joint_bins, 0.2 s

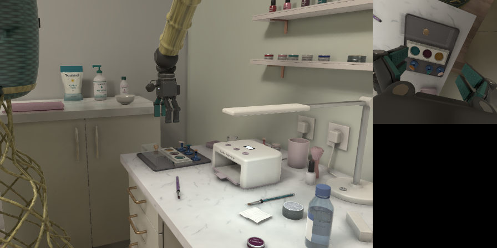R joints 108 22 42 115 89 45 -90, 608 -49 152, 0 1 -100, 6 100 1, 112. Torso joints 798. Camera 126 -1118 394, 46 86 -22, 88 -47 1

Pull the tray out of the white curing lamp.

129 132 126 125 131 129 121 255 128
